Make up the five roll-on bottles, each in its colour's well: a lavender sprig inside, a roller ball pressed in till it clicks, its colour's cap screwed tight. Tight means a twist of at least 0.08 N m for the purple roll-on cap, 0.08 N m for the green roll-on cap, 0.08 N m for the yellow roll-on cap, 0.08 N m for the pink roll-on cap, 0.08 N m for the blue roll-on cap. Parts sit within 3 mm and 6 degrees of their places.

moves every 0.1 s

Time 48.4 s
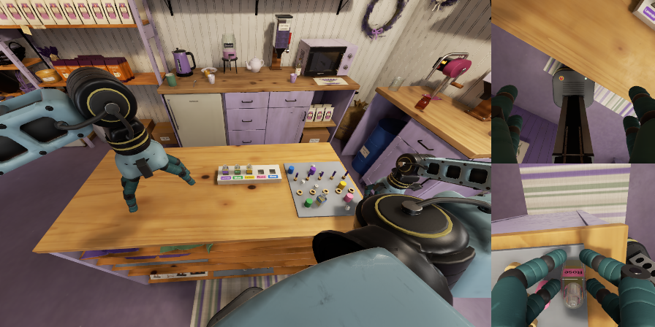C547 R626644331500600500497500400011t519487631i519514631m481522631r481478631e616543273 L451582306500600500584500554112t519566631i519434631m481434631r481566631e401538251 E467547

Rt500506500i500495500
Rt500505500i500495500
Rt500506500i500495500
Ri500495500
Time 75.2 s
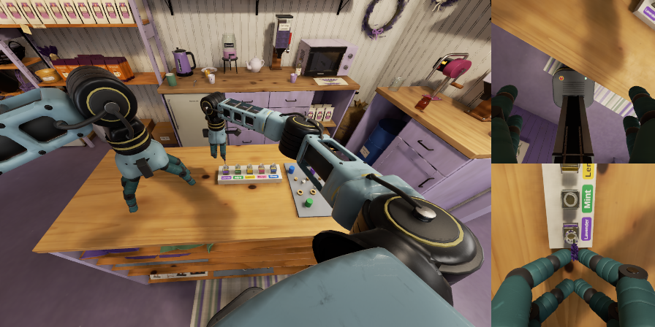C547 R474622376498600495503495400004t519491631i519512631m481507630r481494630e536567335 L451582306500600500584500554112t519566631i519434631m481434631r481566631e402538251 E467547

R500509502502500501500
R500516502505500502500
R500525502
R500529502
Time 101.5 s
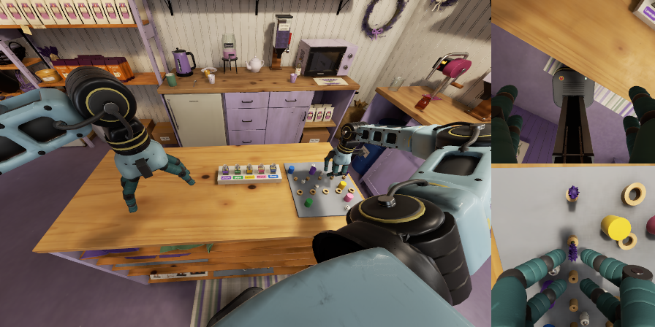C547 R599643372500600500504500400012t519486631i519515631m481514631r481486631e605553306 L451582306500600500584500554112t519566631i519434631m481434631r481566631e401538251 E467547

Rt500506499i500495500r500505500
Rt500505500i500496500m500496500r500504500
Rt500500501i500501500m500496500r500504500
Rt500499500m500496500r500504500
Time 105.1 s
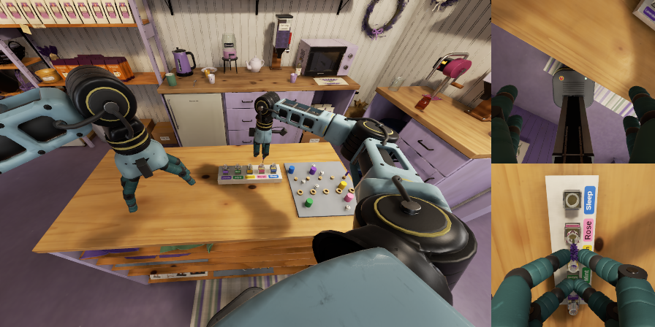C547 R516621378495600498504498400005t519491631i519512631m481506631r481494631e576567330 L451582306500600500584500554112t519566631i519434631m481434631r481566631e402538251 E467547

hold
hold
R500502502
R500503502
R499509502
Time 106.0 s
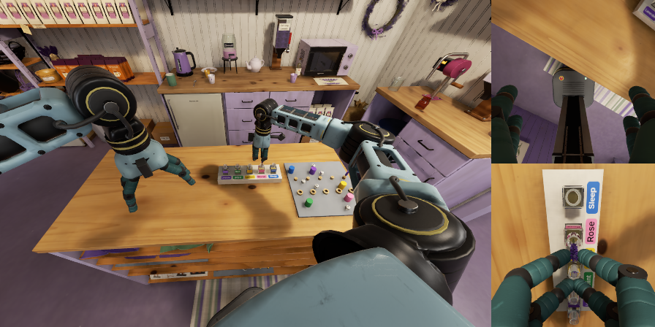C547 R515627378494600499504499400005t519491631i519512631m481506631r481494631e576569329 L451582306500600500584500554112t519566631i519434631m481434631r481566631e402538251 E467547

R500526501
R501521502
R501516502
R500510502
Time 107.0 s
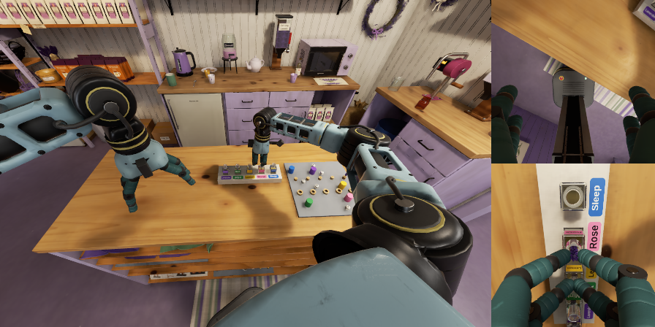C547 R515635378494600499504499400005t519491631i519512631m481506631r481494631e575572329 L451582306500600500584500554112t519566631i519434631m481434631r481566631e402538251 E467547

Rt500498500i500502500m500502500r500498500
Rt500496500i500504500m500504500r500496500
Ri500504500m500504500
Rt500498500i500502500m500506500r500494500
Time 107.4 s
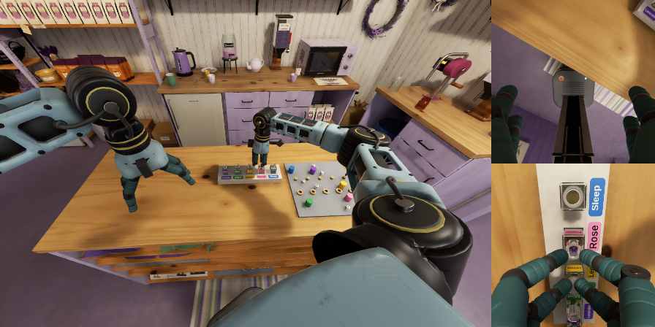C547 R515635378494600499504499400012t519487631i519515631m481509632r481491632e575572329 L451582306500600500584500554112t519566631i519434631m481434631r481566631e402538251 E467547

Ri500498500m500504500r500496500
hold
hold
hold
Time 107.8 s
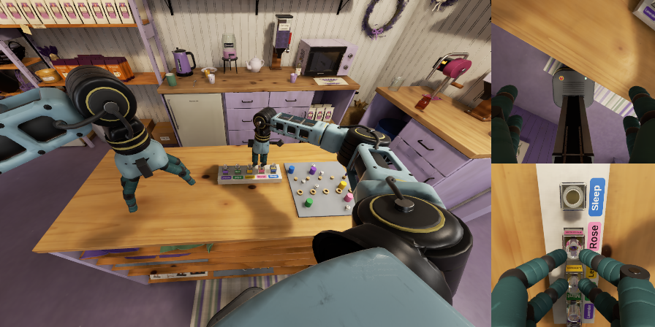C547 R515635378494600499504499400011t519486631i519513631m481513632r481487632e575572329 L451582306500600500584500554112t519566631i519434631m481434631r481566631e402538251 E467547

hold
hold
R507495501t500495500i500506500m500506500r500494500
R515487501500500499500
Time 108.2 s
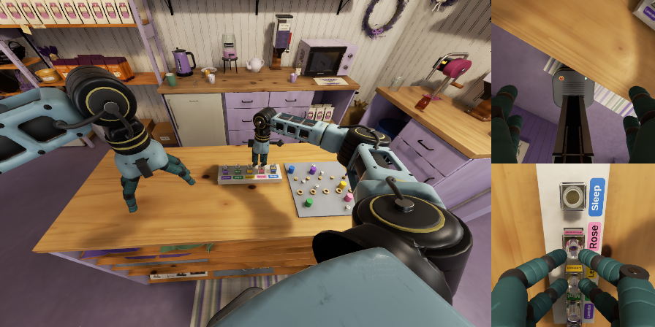C547 R515634378494600499504499400013t519485632i519514631m481514632r481486632e575571329 L451582306500600500584500554112t519566631i519434631m481434631r481566631e402538251 E467547

R533483500
R550483499
R564488498500500499500
R571493498
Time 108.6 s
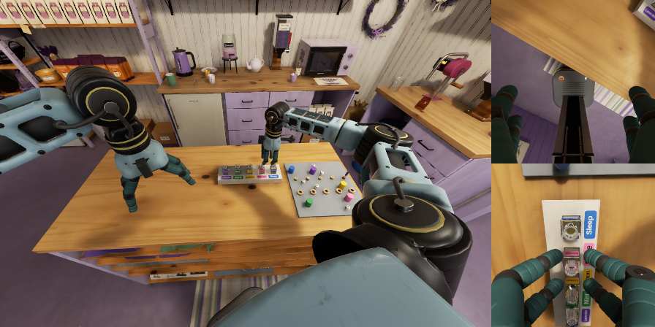C547 R528629377495600500504500400021t519481632i519519631m481519632r481481632e585567325 L451582306500600500584500554112t519566631i519434631m481434631r481566631e402538251 E467547

R574497498499500498500
R574500498
R574502497
R575504497500500498500
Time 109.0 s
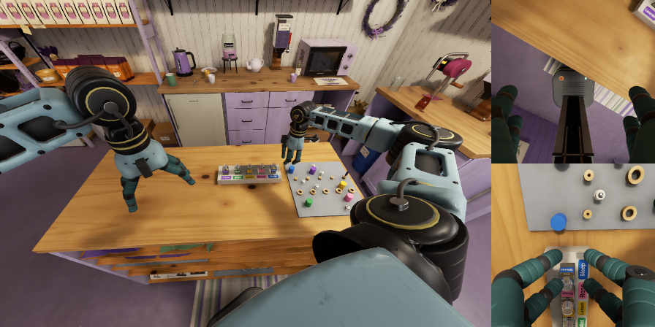C547 R551628376496600499504499400021t519481632i519519631m481519632r481481632e596561317 L451582306500600500584500554112t519566631i519434631m481434631r481566631e402538251 E467547

R575506497
R575507497
R575508497
R575509498500500499500
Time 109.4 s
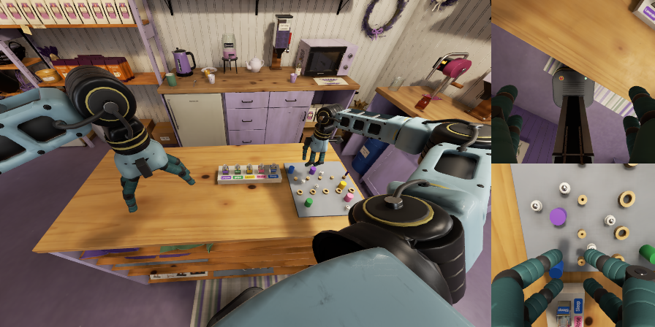C547 R574629374497600499504500400022t519481632i519519631m481519632r481481632e604554309 L451582306500600500584500554112t519566631i519434631m481434631r481566631e401538251 E467547

R575510498500500498500
R575512498
R574513498500500498500
R570514498
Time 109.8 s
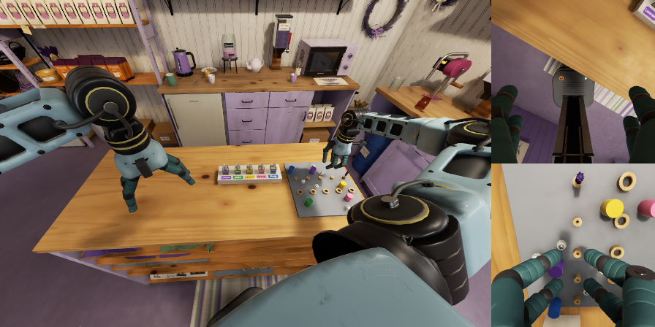C547 R597632373498600499504499400022t519481632i519519631m481519632r481481632e606551305 L451582306500600500584500554112t519566631i519434631m481434631r481566631e401538251 E467547

R559515498500500498500
R545515499
R528512500
hold
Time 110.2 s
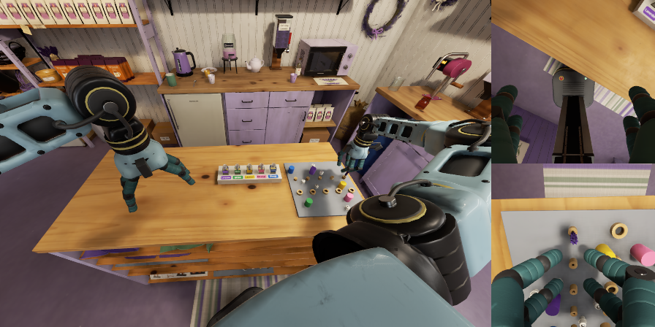C547 R613636372499600499504499400022t519481632i519519631m481519632r481481632e606551305 L451582306500600500584500554112t519566631i519434631m481434631r481566631e401538251 E467547

hold
R502503502500500499500
hold
R501502502
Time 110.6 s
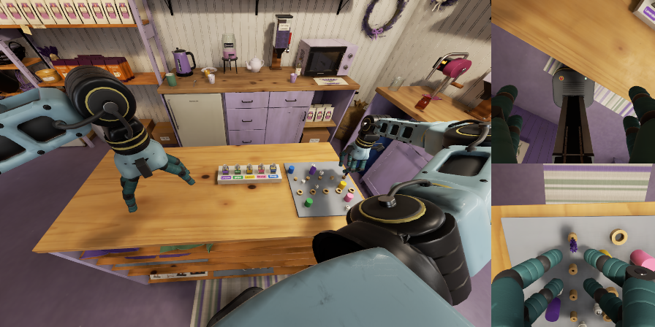C547 R615637372500600500504500400022t519481632i519519631m481519632r481481632e606552305 L451582306500600500584500554112t519566631i519434631m481434631r481566631e401538251 E467547

hold
hold
R500510501t500503499i500497499m500495499r500505499
R499517501t500506498i500493498m500492497r500509497
R499521501t500502499i500497499m500496499r500504499
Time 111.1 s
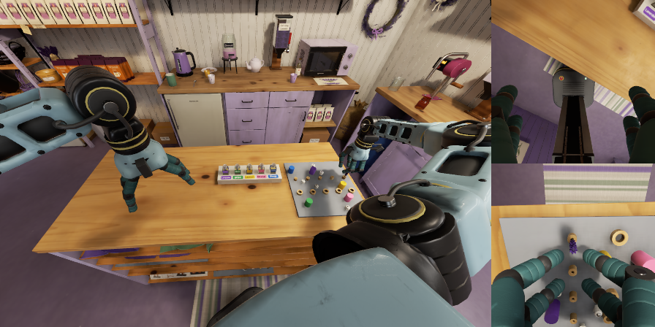C547 R615638372500600500504499400016t519484631i519517630m481516631r481484631e606552305 L451582306500600500584500554112t519566631i519434631m481434631r481566631e401538251 E467547

R500520502t500504499i500494498m500494498r500506498
Rt500498501i500501501m500502501r500497501
R501508502r500497501
Rt500498501
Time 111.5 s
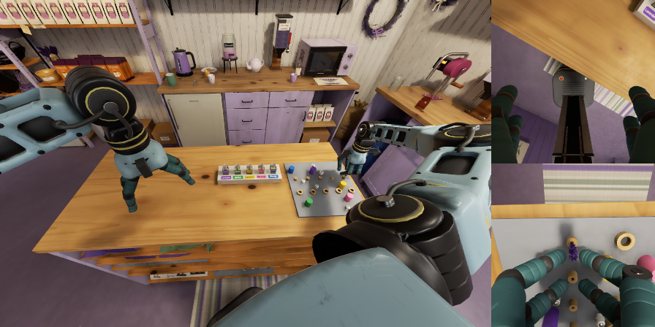C547 R614643372500600500504500400014t519485631i519515630m481514630r481486630e605554306 L451582306500600500584500554112t519566631i519434631m481434631r481566631e401538251 E467547

Rt500504501i500497501m500497501r500503501
Rt500505500
Rt500505500i500495500m500495500r500505500
Rt500506500i500495500m500495500r500506500
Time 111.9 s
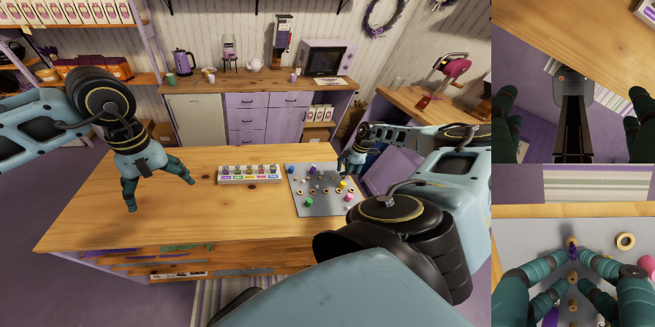C547 R614643372500600500504500400008t519488631i519512631m481512631r481488631e605554307 L451582306500600500584500554112t519566631i519434631m481434631r481566631e401538251 E467547

Rt500501500i500499500m500495500r500506500
Rm500495500r500505500
Rt500503499i500496499m500499499r500502499
Rt500507498i500491497m500495497r500505497
Rm500494497r500506497
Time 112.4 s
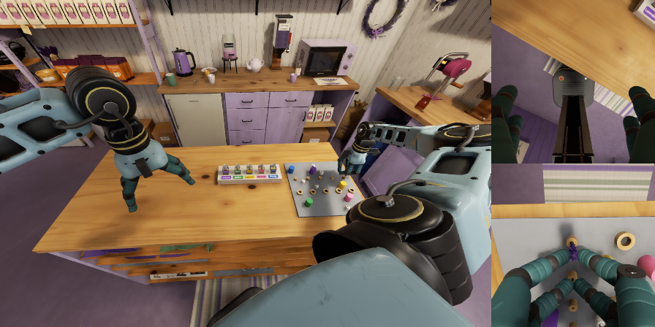C547 R614643372500600500504500400005t519491632i519512632m481507630r481494630e605554307 L451582306500600500584500554112t519566631i519434631m481434631r481566631e401538251 E467547

hold
Rm500495498
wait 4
R501503502
hold
hold
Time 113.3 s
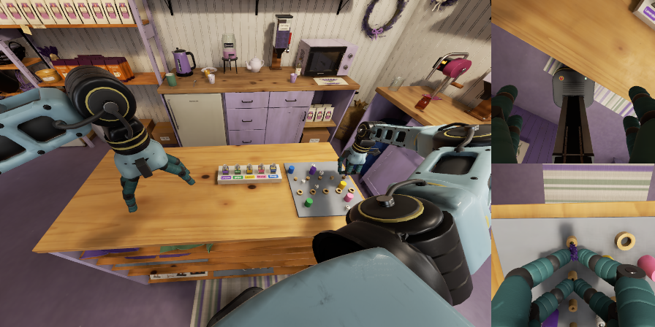C547 R614643372500600500504500400004t519491632i519512632m481507630r481494630e605554307 L451582306500600500584500554112t519566631i519434631m481434631r481566631e401538251 E467547

R501492502
R498480502
R486466504500500501500
R470459505
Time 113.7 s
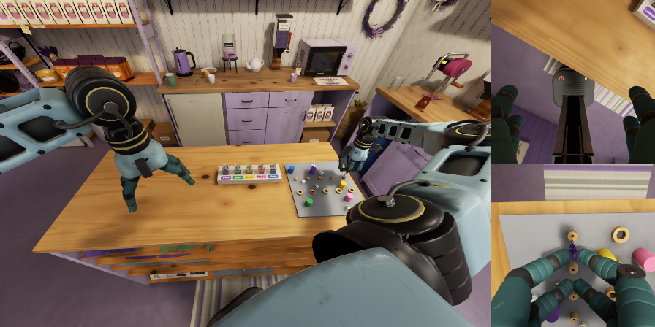C547 R612636372500600500504500400005t519491632i519512632m481507630r481494630e606552305 L451582306500600500584500554112t519566631i519434631m481434631r481566631e401538251 E467547

R452462506499500501500
R438469506e503494495
R430476508e499502503
R426482509499500501500
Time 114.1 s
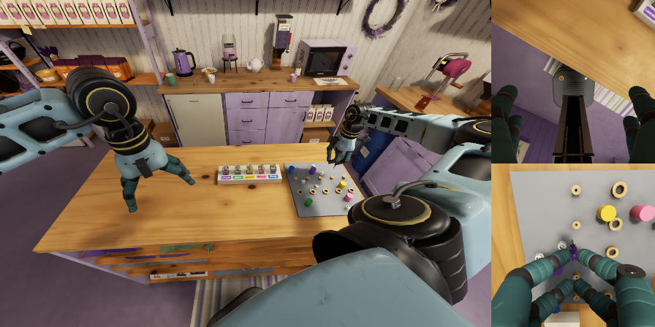C547 R593626374500600499504499400004t519491632i519512632m481507630r481494630e607550304 L451582306500600500584500554112t519566631i519434631m481434631r481566631e402538251 E467547

R424486509498500501500
R423489508
R423491507498500501500
R422493507
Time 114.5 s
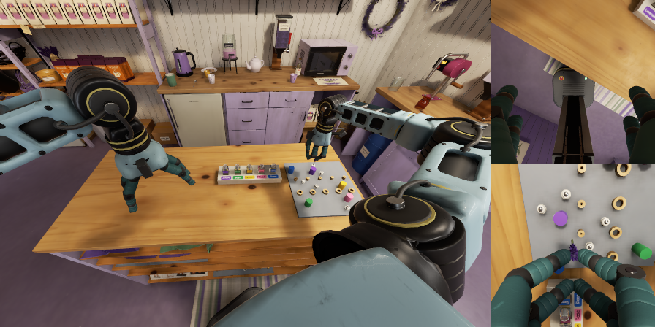C547 R569622376499600497504497400004t519491632i519512632m481507630r481494630e603554310 L451582306500600500584500554112t519566631i519434631m481434631r481566631e402538251 E467547

R422495508499500502500
R422496508499500502500
R423498508
R426501507499500501500
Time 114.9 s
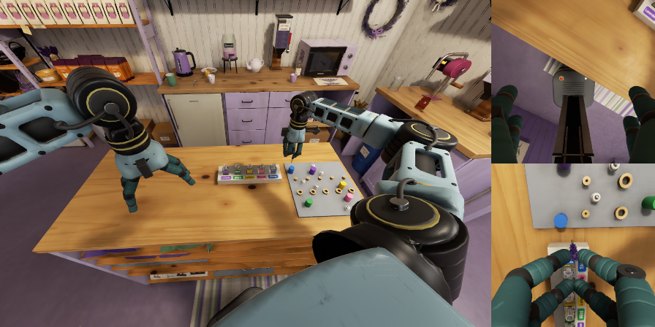C547 R548620377498600496504497400004t519491632i519512632m481507630r481494630e594562319 L451582306500600500584500554112t519566631i519434631m481434631r481566631e402538251 E467547

R437505506499500501500
R451508505499500501500
R470507504499500501500
hold
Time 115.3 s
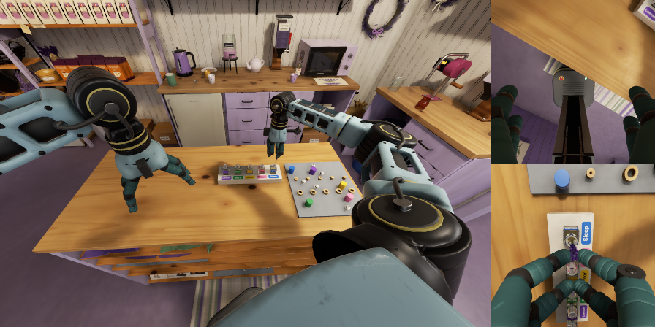C547 R530622378498600495504495400004t519491632i519512632m481507630r481494630e584567326 L451582306500600500584500554112t519566631i519434631m481434631r481566631e402538251 E467547

hold
hold
hold
hold
R500510502
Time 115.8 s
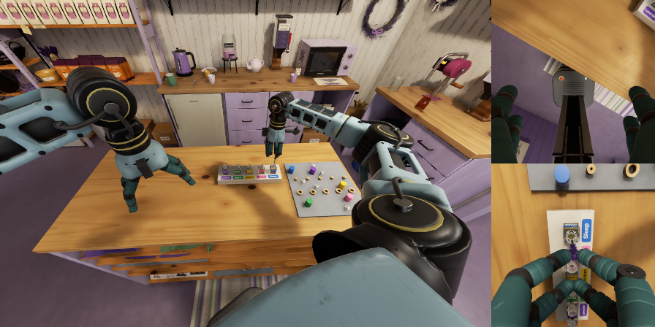C547 R529622378497600495504495400004t519491632i519512632m481507630r481494630e583568326 L451582306500600500584500554112t519566631i519434631m481434631r481566631e402538251 E467547

R500517502
R500525502
R500529502
R500529502
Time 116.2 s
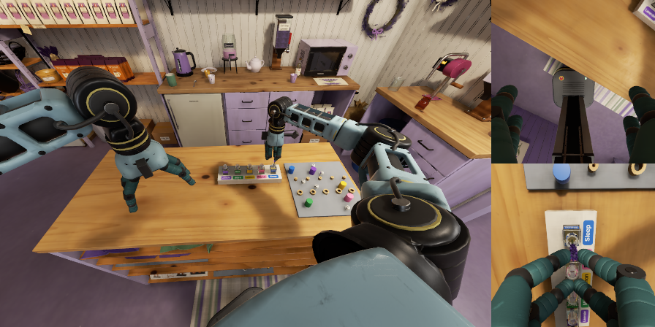C547 R529627379497600495504495400004t519491632i519512632m481507630r481494630e582569326 L451582306500600500584500554112t519566631i519434631m481434631r481566631e402538251 E467547

R500526502
R500521502
R500516502
hold
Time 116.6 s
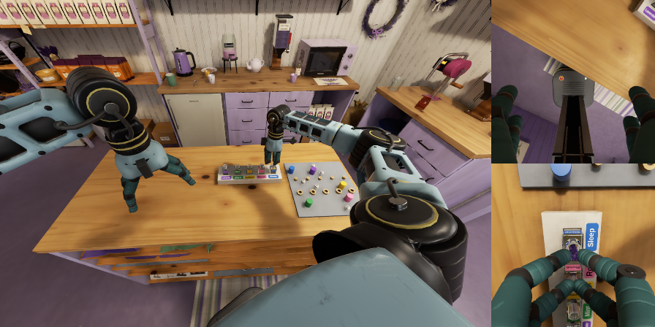C547 R529634379497600495504495400004t519491632i519512632m481507630r481494630e581571326 L451582306500600500584500554112t519566631i519434631m481434631r481566631e402538251 E467547

hold
R500504502
hold
hold
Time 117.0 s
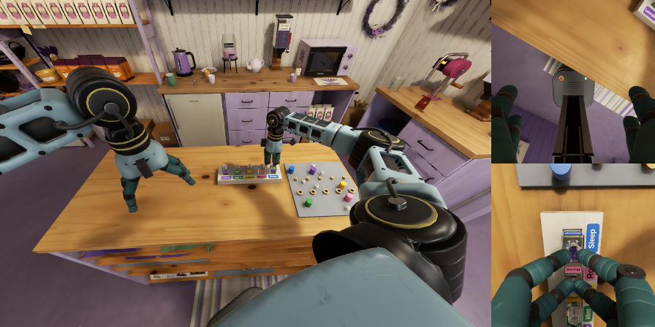C547 R529635379497600495504495400004t519491632i519512632m481507630r481494630e581572326 L451582306500600500584500554112t519566631i519434631m481434631r481566631e402538251 E467547

hold
Rt500504498i500493497m500496498r500503498
Rt500501499i500498499m500499499r500501499
Rt500499500i500501500m500501500r500499500
Rt500497500i500503500m500503500r500497500
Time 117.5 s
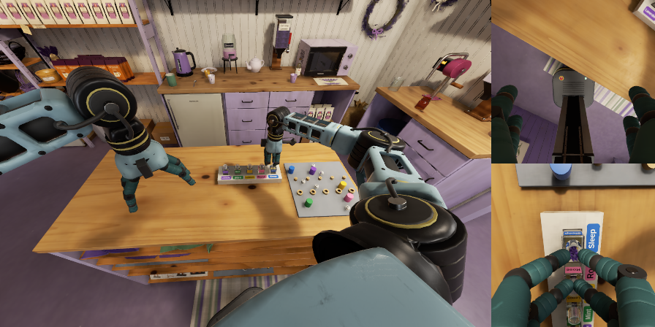C547 R529635379497600495504495400007t519490632i519513632m481508630r481493630e581572326 L451582306500600500584500554112t519566631i519434631m481434631r481566631e402538251 E467547

Rt500496500i500504500m500504500r500496500
hold
Ri500500499m500503501r500497501
Rr500497501
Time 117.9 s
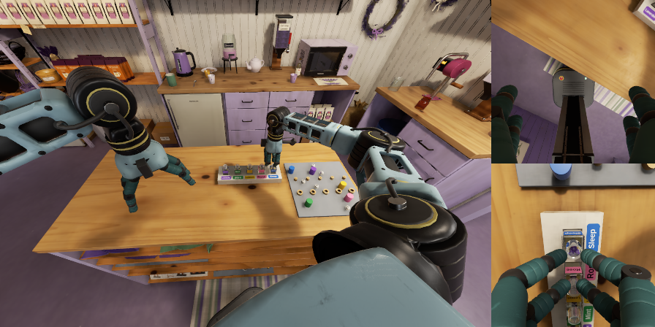C547 R529635379497600495504495400013t519486631i519515631m481511631r481489631e581572326 L451582306500600500584500554112t519566631i519434631m481434631r481566631e402538251 E467547

Ri500498500m500502501
Rt500501500
Ri500499500m500501500r500499500
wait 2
R505493500501496500500t500491500i500508500m500509500r500491500
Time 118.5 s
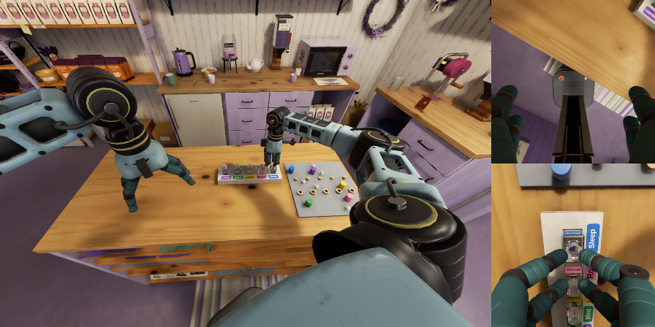C547 R529635379497600495504495400010t519487631i519514631m481513631r481487631e581572326 L451582306500600500584500554112t519566631i519434631m481434631r481566631e402538251 E467547

R512485497501492500500
R529486489502489500500i500507500
R546494482501488499500
R558508476501488499500
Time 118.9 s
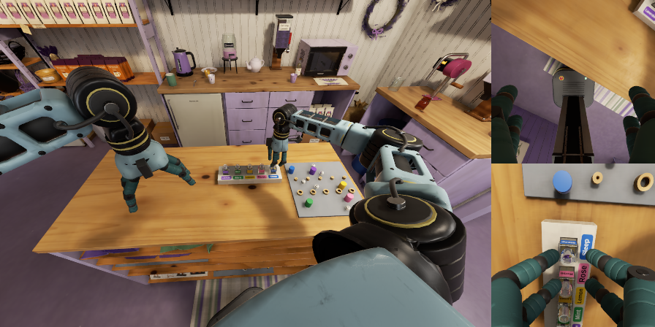C547 R536631376498600497513497401027t519478632i519521631m481521631r481479631e588568322 L451582306500600500584500554112t519566631i519434631m481434631r481566631e402538251 E467547

R563519474501487499500
R562529474501487499500
R558534476501487499500
R547534481501487499500
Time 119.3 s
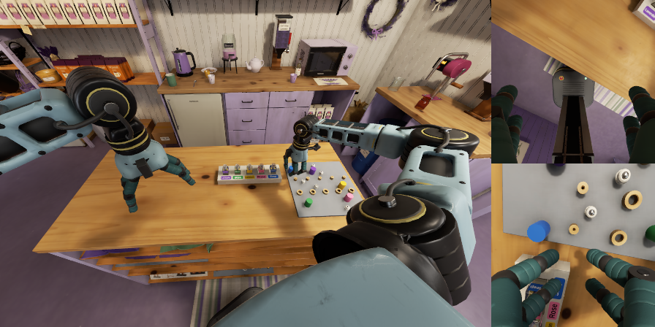C547 R555638368499600499527499404028t519478632i519522631m481522631r481478631e600559313 L451582306500600500584500554112t519566631i519434631m481434631r481566631e401538251 E467547

R535530487501488500500
R522522493501491500500
hold
hold
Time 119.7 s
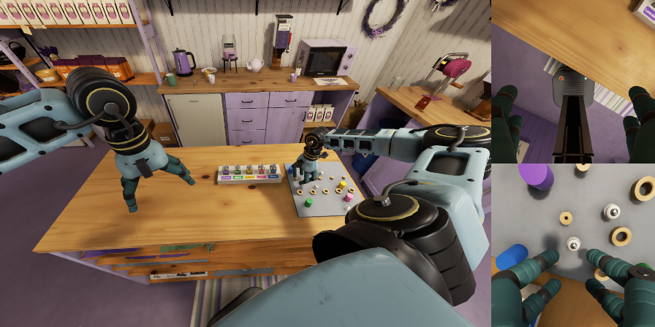C547 R564645364499600500537500407028t519478632i519522631m481522631r481478631e603556310 L451582306500600500584500554112t519566631i519434631m481434631r481566631e401538251 E467547

R501503501
hold
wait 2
R500508502500500499500t500502500i500498500m500498500r500502500
R500513502t500505498i500493498m500493498r500507498
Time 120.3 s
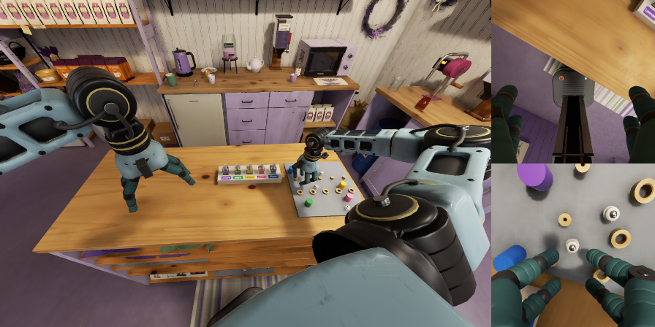C547 R564646364500600500538500407027t519478631i519522631m481521631r481479631e603556310 L451582306500600500584500554112t519566631i519434631m481434631r481566631e402538251 E467547

R500518502t500501500i500499500m500499500r500501500
R500518502t500504499i500495499m500495499r500505499
R500516502t500503501i500497501m500497501r500503501
R500513502t500504500i500496500m500496500r500504500
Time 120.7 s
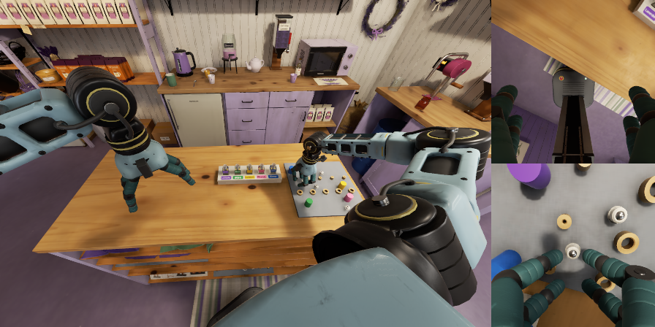C547 R564651364500600500538500407018t519483631i519517631m481516631r481484631e602559311 L451582306500600500584500554112t519566631i519434631m481434631r481566631e402538251 E467547

R501509502t500504500i500496500m500496500r500504500
Rt500505500i500495500m500495500r500505500
Rt500505500
Rt500499500i500501500m500496500r500504500
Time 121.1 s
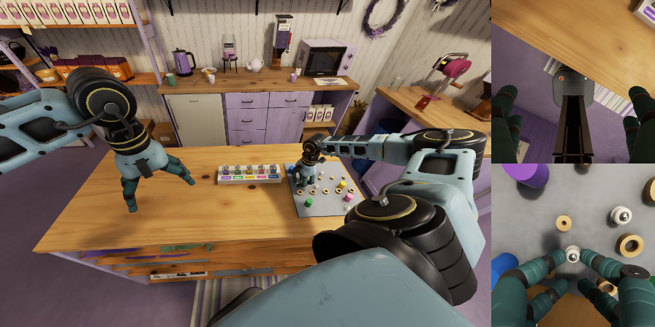C547 R564652364500600500538500407011t519486632i519514631m481512631r481488631e601559311 L451582306500600500584500554112t519566631i519434631m481434631r481566631e402538251 E467547

Rm500496500r500504500
Rm500496500r500504500
Rm500496500r500504500
Rm500496500r500504500
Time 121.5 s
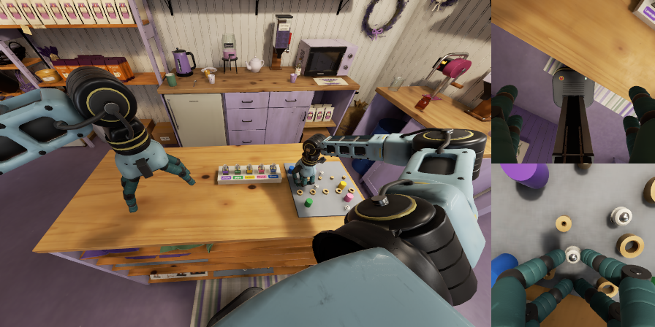C547 R564652364500600500538500407014t519485631i519515631m481508631r481492631e601559311 L451582306500600500584500554112t519566631i519434631m481434631r481566631e402538251 E467547

Rt500504499i500494498m500496498r500504498
Rt500507498i500490497m500493496r500507496
Rt500501500i500499500m500499500r500501500
Rt500502499i500496499m500495498r500505498
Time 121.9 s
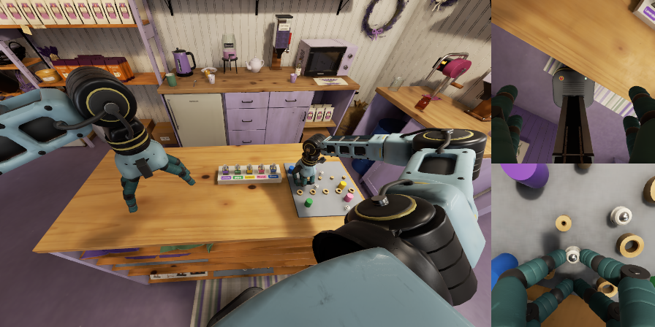C547 R564652364500600500538500407011t519486631i519513631m481506630r481494630e601559311 L451582306500600500584500554112t519566631i519434631m481434631r481566631e402538251 E467547

Rt500505498i500492497m500492497r500508497
Rt500505498i500492497
Rm500491496r500508496
R500500502
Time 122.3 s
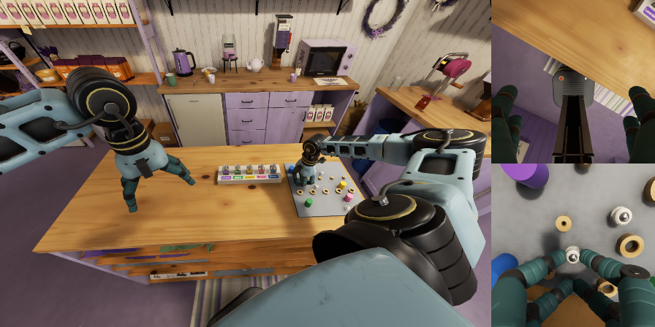C547 R564652364500600500538500407011t519487631i519513631m481506631r481494631e601559311 L451582306500600500584500554112t519566631i519434631m481434631r481566631e402538251 E467547

R498492502
R493482502
R480471504
R467465506
